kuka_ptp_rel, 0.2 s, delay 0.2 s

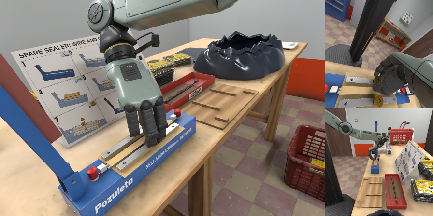R joints -82 47 33 25 -107 -136, 92 551 97, 0 0 -100, -77 -63 0, 19, tips 19 35 149, 32 73 151, 8 74 151, -13 49 79. Torso joints 759. Base. Camera -239 406 352, 83 28 -48, 27 -96 -9

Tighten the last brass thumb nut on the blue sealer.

PTP_REL {A1 1.93, A2 -6.27, A3 11.77, A4 4.76, A5 2.28, A6 14.14}
GRIP(0.8)
SET_thumb({thumb_x 2.0, thumb_y 14.7, thumb_z -6.2})
SET_index({index_x -1.7, index_y -7.1, index_z -2.6})
SET_middle({middle_x -0.9, middle_y -6.9, middle_z -3.4})
SET_ring({ring_x 0.0, ring_y 0.0, ring_z -1.5})
